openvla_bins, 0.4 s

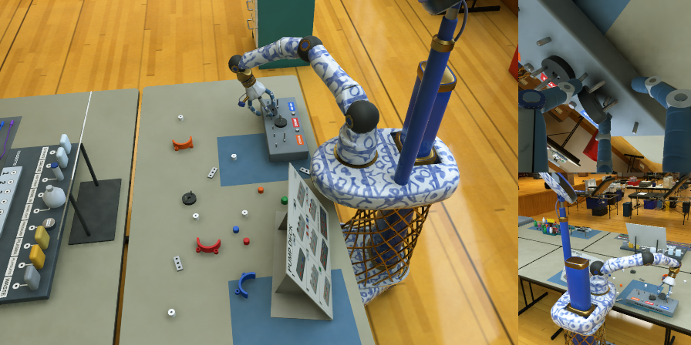R 37 -272 2029, 49 67 56, -25 -51 83, 67, tips 0 -40 147, 40 23 146, -33 19 147. Base. Camera 2166, -1 -69 -73

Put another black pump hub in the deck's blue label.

128 127 127 128 128 128 112 128 129 127 128 128 128 130 127 128 128 128 128
